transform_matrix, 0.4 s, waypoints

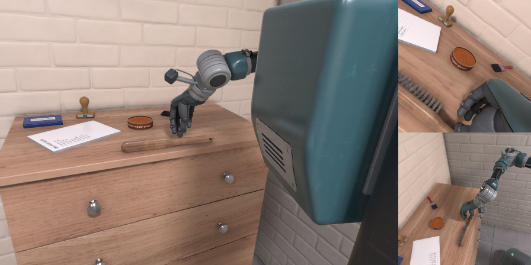R 474 186 39, -2 10 -100, 93 37 1, 8, tips 15 35 124, 21 58 125, 4 59 125, -13 60 122, -28 61 109. Camera -243 255 310, 92 -17 -35, -16 -99 6
matrix: -0.371 0.928 -0.023 0.474 0.924 0.371 0.096 0.186 0.097 0.015 -0.995 0.039; gripper: 0.008; thumb: 0.015 0.035 0.124; index: 0.021 0.058 0.125; middle: 0.004 0.059 0.125; ring: -0.013 0.060 0.122; little: -0.028 0.061 0.109

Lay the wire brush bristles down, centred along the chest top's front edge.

matrix: -0.309 0.951 -0.013 0.466 0.949 0.310 0.058 0.181 0.060 0.005 -0.998 0.050; gripper: 0.041; thumb: 0.015 0.019 0.125; index: 0.021 0.075 0.125; middle: 0.004 0.075 0.125; ring: -0.013 0.075 0.122; little: -0.028 0.077 0.109
